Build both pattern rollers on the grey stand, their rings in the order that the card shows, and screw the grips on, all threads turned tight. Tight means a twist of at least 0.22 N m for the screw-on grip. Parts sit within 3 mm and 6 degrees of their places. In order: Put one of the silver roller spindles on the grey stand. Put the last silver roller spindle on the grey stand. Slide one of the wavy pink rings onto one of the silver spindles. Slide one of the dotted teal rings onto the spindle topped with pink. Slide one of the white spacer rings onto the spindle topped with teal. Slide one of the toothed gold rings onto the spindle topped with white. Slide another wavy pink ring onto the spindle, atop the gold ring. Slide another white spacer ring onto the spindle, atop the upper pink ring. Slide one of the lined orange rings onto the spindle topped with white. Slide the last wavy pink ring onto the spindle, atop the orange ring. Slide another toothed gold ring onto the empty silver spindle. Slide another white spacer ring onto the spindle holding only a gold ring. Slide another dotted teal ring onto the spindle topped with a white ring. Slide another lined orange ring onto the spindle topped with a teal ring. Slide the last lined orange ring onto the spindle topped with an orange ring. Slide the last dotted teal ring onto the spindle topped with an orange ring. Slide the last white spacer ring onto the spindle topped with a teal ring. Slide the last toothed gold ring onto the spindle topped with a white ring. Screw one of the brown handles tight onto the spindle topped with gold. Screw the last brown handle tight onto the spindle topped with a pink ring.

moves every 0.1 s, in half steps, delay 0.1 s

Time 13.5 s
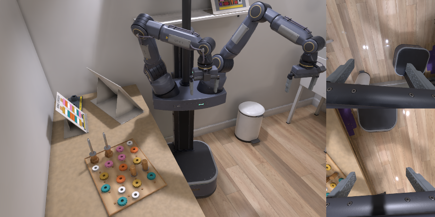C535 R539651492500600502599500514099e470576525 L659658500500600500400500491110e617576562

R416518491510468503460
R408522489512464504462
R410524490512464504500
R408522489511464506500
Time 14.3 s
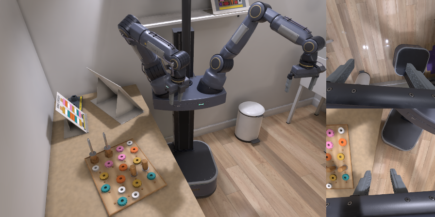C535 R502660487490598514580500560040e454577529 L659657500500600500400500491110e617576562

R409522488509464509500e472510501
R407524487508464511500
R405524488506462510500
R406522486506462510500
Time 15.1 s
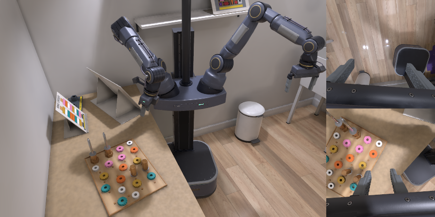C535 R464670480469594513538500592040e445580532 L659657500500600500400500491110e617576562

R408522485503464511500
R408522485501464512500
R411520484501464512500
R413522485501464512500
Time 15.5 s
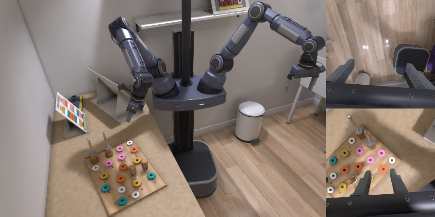C535 R445675477459591506513500599040e442580534 L659657500500600500400500491110e617576562

R418526483498464512500
R429528485499468511500e479508505
R450526491498474508500
R471522496497482505500
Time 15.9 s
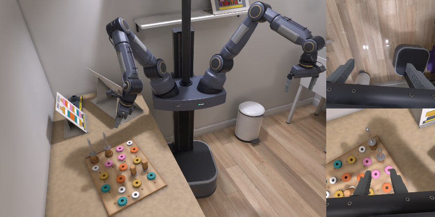C535 R428680473452588495489499599040e438581536 L659657500500600500400500491110e617576562

R489512499
R497504501499498502500
hold
hold
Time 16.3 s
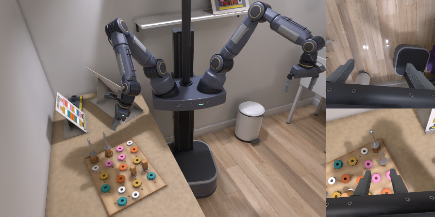C535 R426683473451587491483500599040e437582536 L659657500500600500400500491110e617576562

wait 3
R500498504
hold
R499498502
hold
hold
R494506503
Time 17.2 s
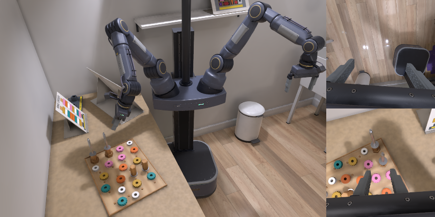C535 R426683473451587491483500599040e437582536 L659657500500600500400500491110e617576562

R486516501
R472532501
R461546502
R452558501
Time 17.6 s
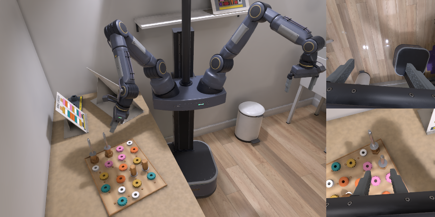C535 R422687473451587491483500599040e436583534 L659657500500600500400500491110e617576562

R448564499500498500500
R454556498
R458548498
R471532498
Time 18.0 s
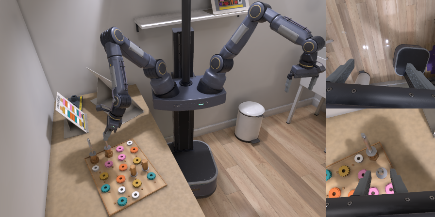C535 R412700472451587491482500598040e431590529 L659657500500600500400500491110e617576562

R482520500500500500460
R493508501
R497502501
hold
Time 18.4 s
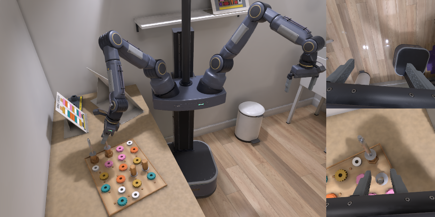C535 R409704472451587491482500598040e429593527 L659657500500600500400500491110e617576562

hold
hold
hold
hold
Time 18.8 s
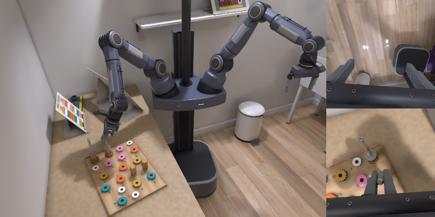C535 R409704472451587491482500598011e429593527 L659657500500600500400500491110e617576562

hold
R501486503
R499472502
R498448504
R494432511500502500500
R482426529500508500500
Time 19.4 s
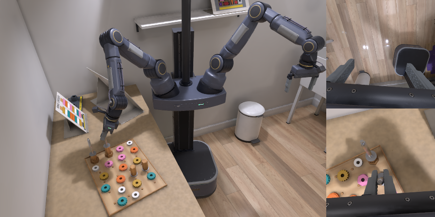C535 R408699472451587491482500598011e430590530 L659657500500600500400500491110e617576562

R470430548500514500500
R459432564500520500500
R453436575500522500500
R448442581499524502500
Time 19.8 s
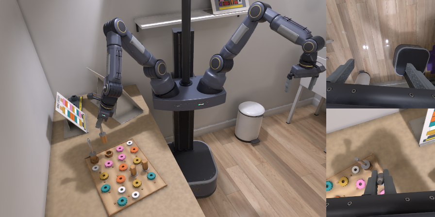C535 R403684481451587496491500600011e435581542 L659657500500600500400500491110e617576562

R445446586499526502500
R444454588500526500500
R443460590500526500500
R442468591500524500500
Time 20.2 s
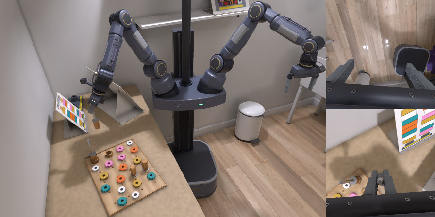C535 R392673498450587504509500600011e441575554 L659657500500600500400500491110e617576562

R442476591500524500500
R442486591502524501500
R443492594502526501500
R443494594500526500500
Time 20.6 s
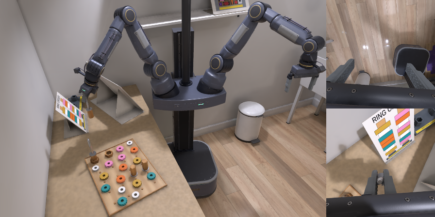C535 R380668517452587513527500596011e445572561 L659657500500600500400500491110e617576562

R441496593500524500500
R439498597500524500500
R441500593500524500500
R444498592500524500500
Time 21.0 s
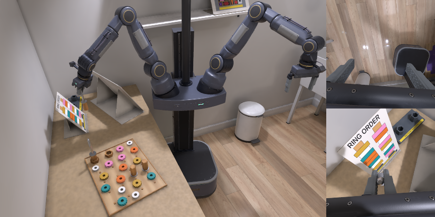C535 R367668536456587522544500590011e445572561 L659657500500600500400500491110e617576562

R442498596502524501500
R443498594501524503500
R442500596499524502500e464518499
R443504594500524500500e456524502
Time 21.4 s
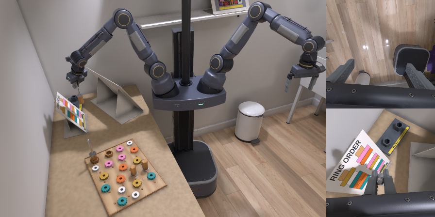C535 R355668556460587530559500581011e441574560 L659657500500600500400500491110e617576562

R442510596500526500500
R443516590500524500500
R445522591502524501500
R447530587502524501500
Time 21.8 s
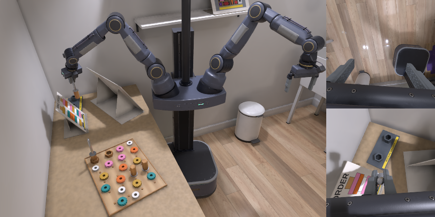C535 R343670575466587536573500569011e430580560 L659657500500600500400500491110e617576562

R447536587499524502500
R448540588499524502500
R451542583502524501500
R456546574502524501500
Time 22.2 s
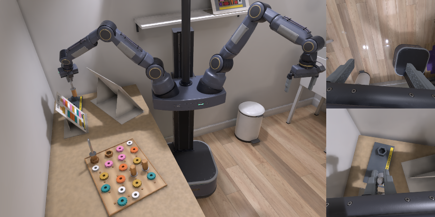C535 R331678593473587541584500555011e417591562 L659657500500600500400500491110e617576562

R463546562500520500500
R476538544500516500500
R488526523499510502500
R496510507501504503500
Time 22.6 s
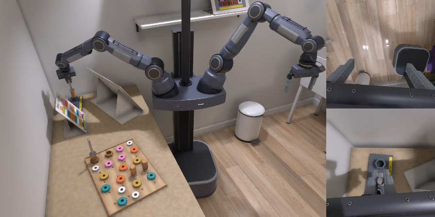C535 R323687607480587545591499542011e406605566 L659657500500600500400500491110e617576562

R501502503
hold
hold
hold
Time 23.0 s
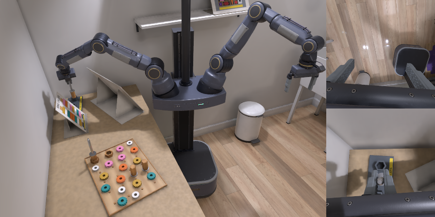C535 R323689608480587546592500540011e405607566 L659657500500600500400500491110e617576562

hold
hold
R503496499
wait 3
R497500510
R491502520
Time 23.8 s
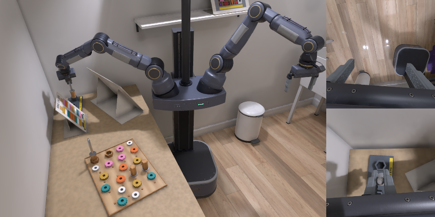C535 R323689607480587546592500540011e405607566 L659657500500600500400500491110e617576562

R484506534
R478508545
R480512546
R482514538
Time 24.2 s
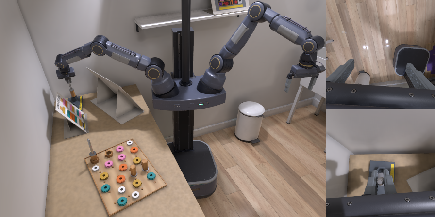C535 R319691615480587546592500540011e402612570 L659657500500600500400500491110e617576562

R490518522
R497524510
R501534503
R502540501
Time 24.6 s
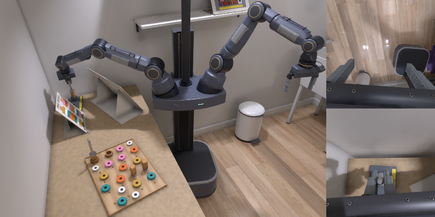C535 R317696619480587546592500540011e400617573 L659657500500600500400500491110e617576562

R502534501
R502526501
R502512501
hold
